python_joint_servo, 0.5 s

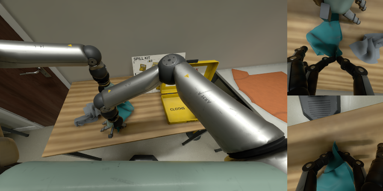R joints 94 -20 -114 89 -64 3 108, 351 167 18, 0 1 -100, -2 100 1, 9, tips 0 -16 145, 23 103 129, 0 11 147, -23 101 130. L joints 111 40 -117 112 -71 10 79, 492 206 137, 0 -1 -100, -17 99 -1, 0, tips 0 13 144, 23 -78 145, 0 -5 144, -23 -84 143. Torso joints 777. Base. Head 0 52. Camera 130 2 647, 61 0 -79, 0 -100 0
right.servo_j([1.633, -0.342, -1.996, 1.558, -1.113, 0.057, 1.882])
right.gripper.move(0.009)
right.move_thumb(0.000, -0.016, 0.145)
right.move_index(0.023, 0.103, 0.129)
right.move_middle(0.000, 0.011, 0.147)
right.move_ring(-0.023, 0.101, 0.130)
left.servo_j([1.931, 0.701, -2.040, 1.955, -1.244, 0.172, 1.385])
left.gripper.move(0.000)
left.move_thumb(0.000, 0.013, 0.144)
left.move_index(0.023, -0.078, 0.145)
left.move_middle(0.000, -0.005, 0.144)
left.move_ring(-0.023, -0.084, 0.143)
torso.move(0.777)
base.move(0.000, 0.000, 0.000)
head.move(0.002, 0.906)

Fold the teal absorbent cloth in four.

right.servo_j([1.631, -0.341, -1.996, 1.559, -1.111, 0.054, 1.882])
right.gripper.move(0.000)
right.move_thumb(0.000, -0.006, 0.145)
right.move_middle(0.000, 0.001, 0.147)
right.move_ring(-0.023, 0.103, 0.129)
left.move_thumb(0.000, 0.003, 0.139)
left.move_middle(0.000, 0.006, 0.138)
left.move_ring(-0.023, -0.090, 0.139)
base.move(0.000, 0.000, 0.001)
